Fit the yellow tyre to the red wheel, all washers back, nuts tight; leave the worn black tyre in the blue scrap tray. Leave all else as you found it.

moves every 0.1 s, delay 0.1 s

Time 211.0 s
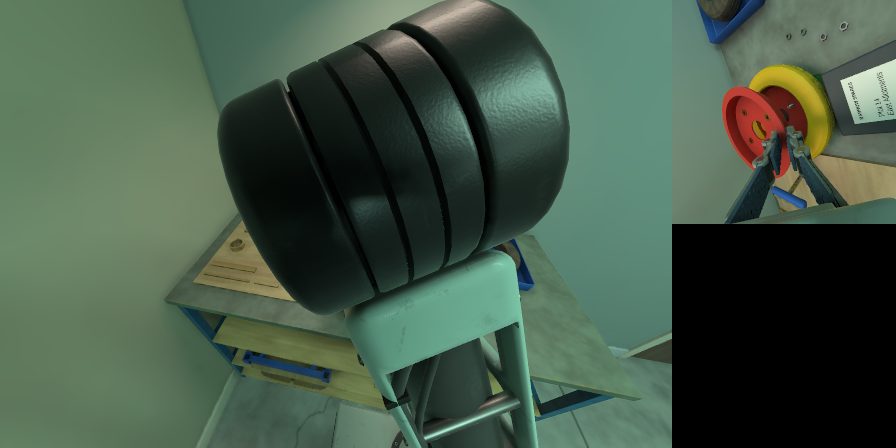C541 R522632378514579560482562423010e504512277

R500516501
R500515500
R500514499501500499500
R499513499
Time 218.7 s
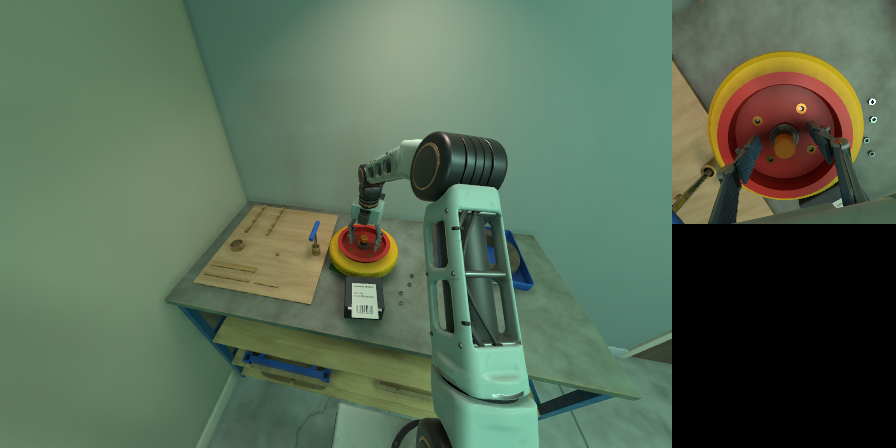C541 R527650401499600501591501459081e541537325

R500506500500500499496
hold
hold
hold
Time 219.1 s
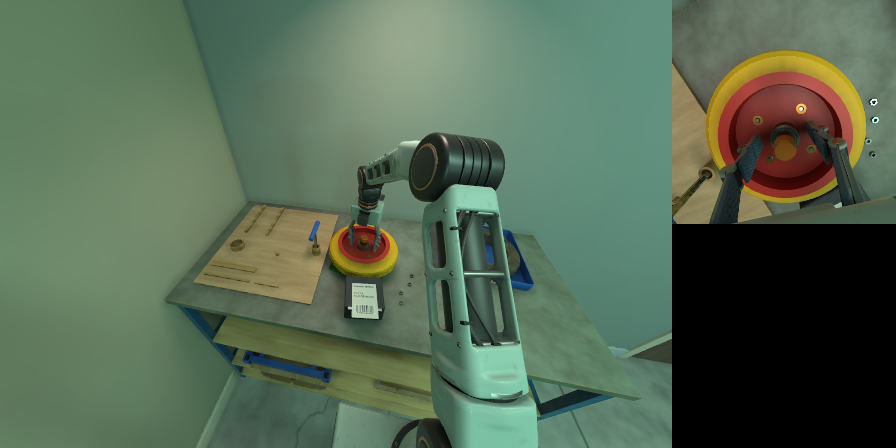C541 R527651401500600501591500459077e541537326

R501507499
R501509499
R501510500499500500500
R501510500
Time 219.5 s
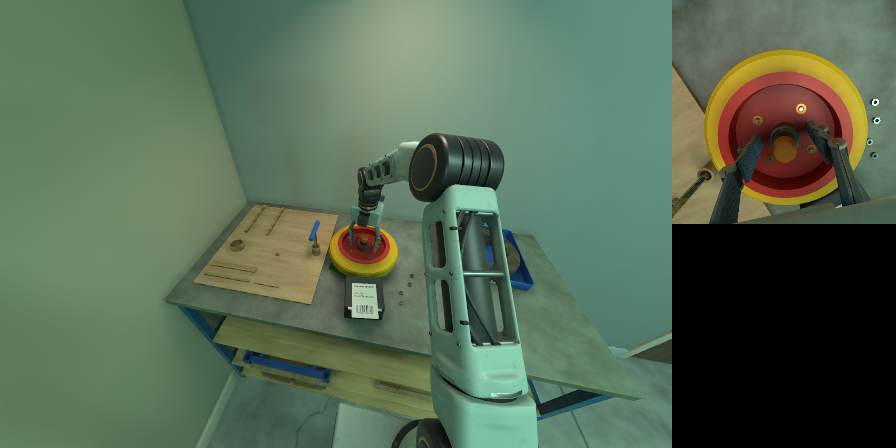C541 R527652401500600501591500459077e541537326

R501510500
R501509499
R500508499
hold
hold
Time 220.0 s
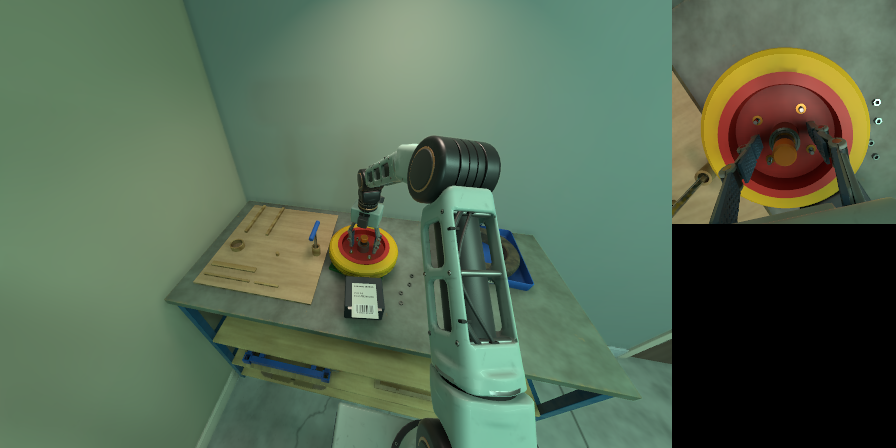C541 R527653401500600500591500459077e541539327

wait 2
R501504499
R500500499
R500496499
R501491499
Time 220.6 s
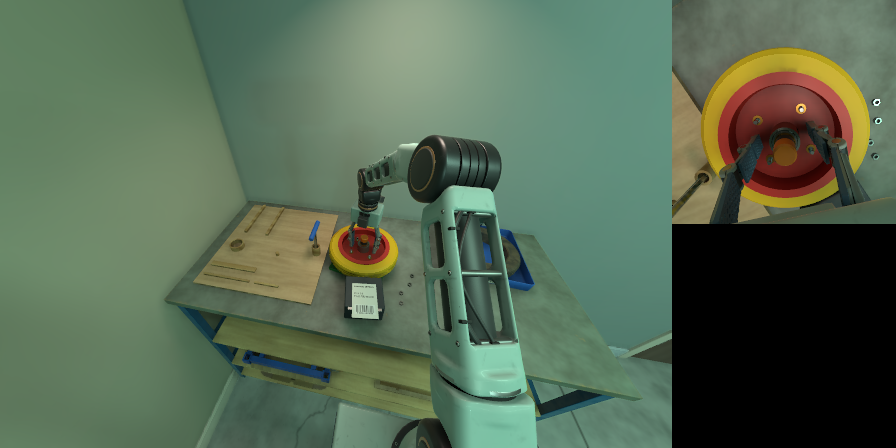C541 R527653400500600500591500459077e541538326

R501479500501499500503
R501469499500498500500
R504461492500497500500
R510460483500496500500
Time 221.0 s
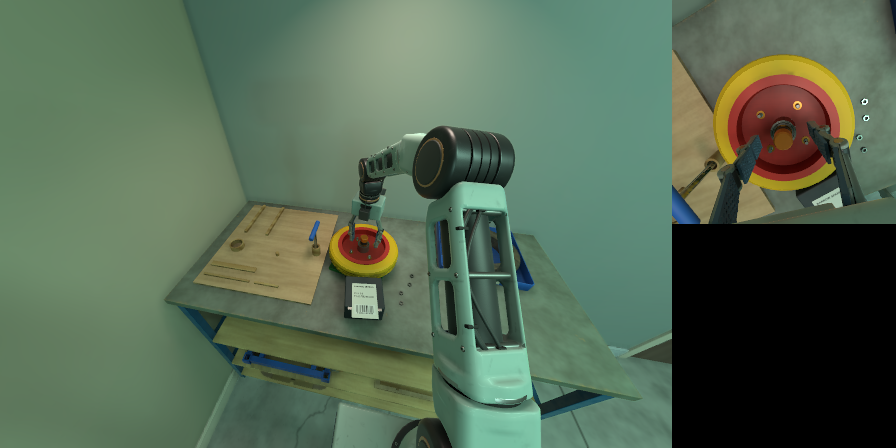C541 R527643400500600500592500461080e541534323

R518474469500496500500
R525491459499495500460
R528500454499495500460
R528500453499496500460
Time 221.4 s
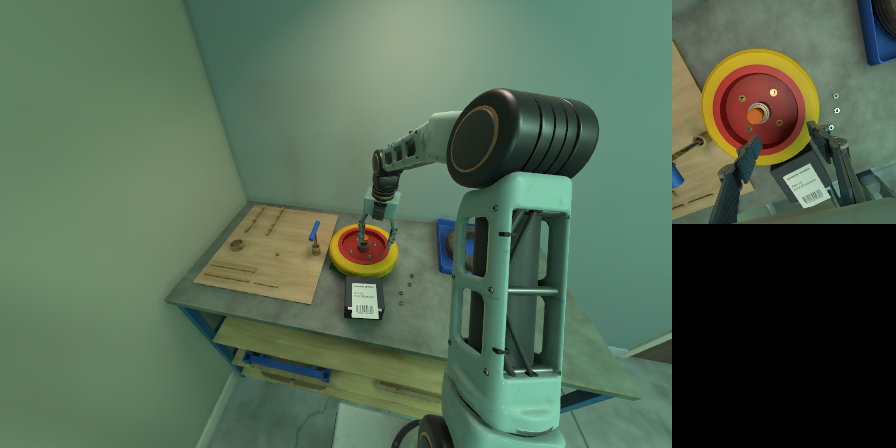C541 R536634386500600501594500467076e545522311

R528501452499496500460
R527503454499496500460
R527511455499495500500
R524521459499495500500
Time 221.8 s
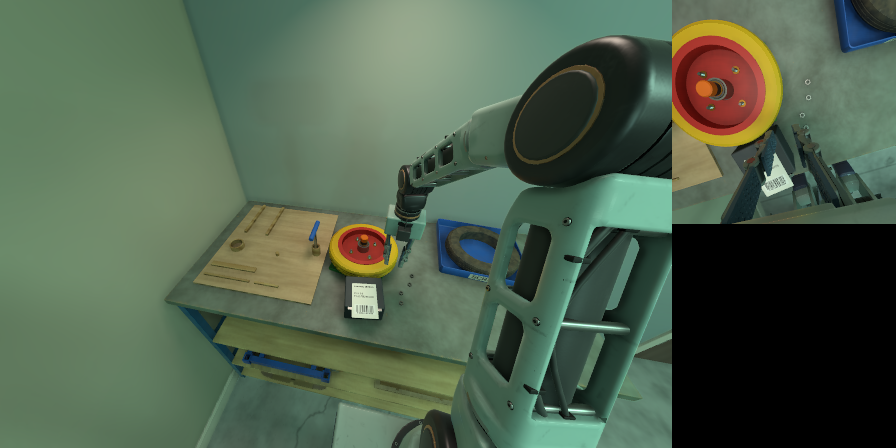C541 R547635365500600501596501473023e548513296

R519534468499495499500
R513544479499495499500
R506547490499495500500e513515524
R502541497500496500500e512517526
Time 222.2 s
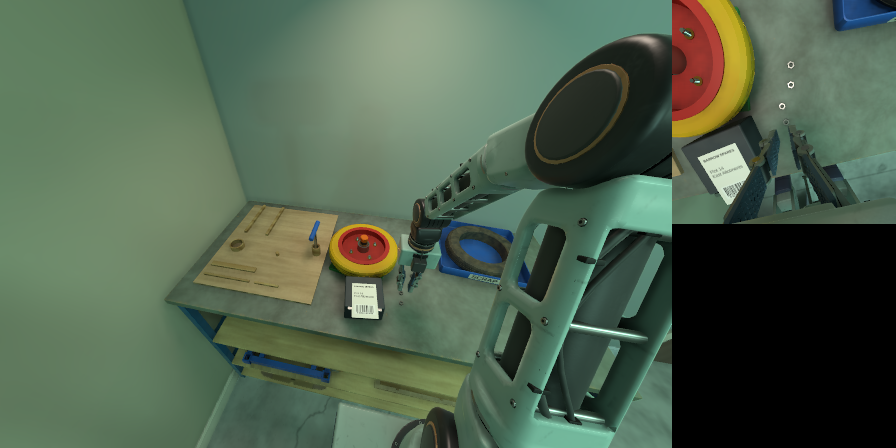C541 R555651353500600500598500481018e552513294

R501526499
R500511500
hold
R500500500
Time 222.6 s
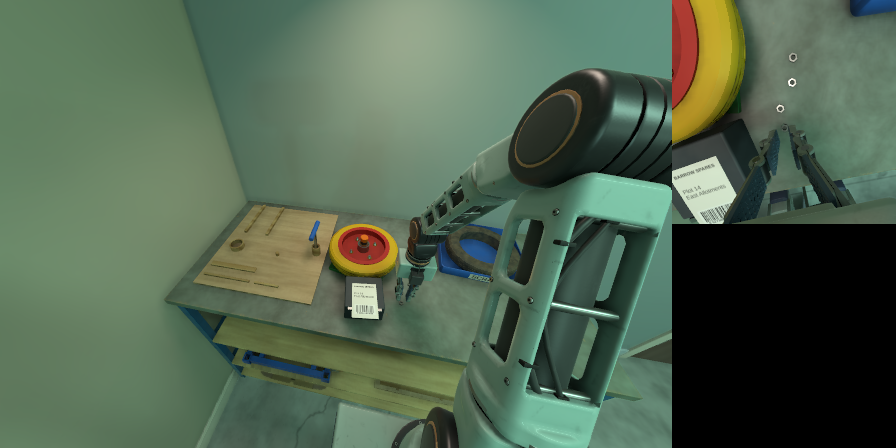C541 R555660352500600500599500483018e555518302

R500500500
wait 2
R501510500500499500503
R501520500500498500500
R500521500
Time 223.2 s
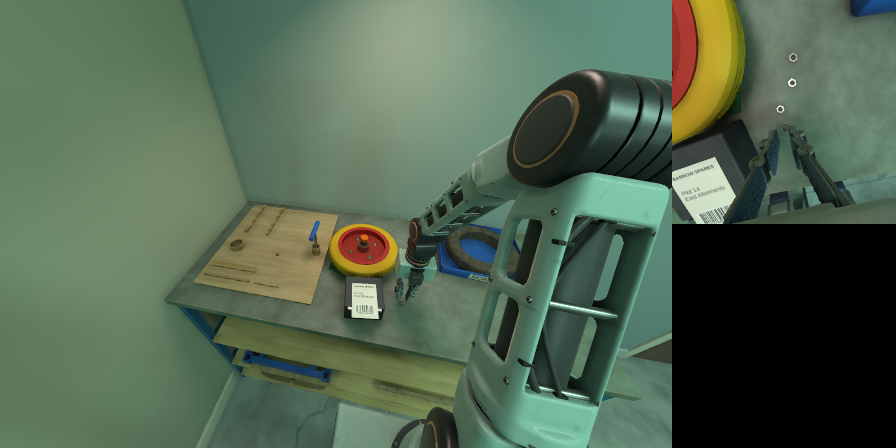C541 R555662353500600500599500484021e556519303

R500515500
R500508499
R500503499
R500501500
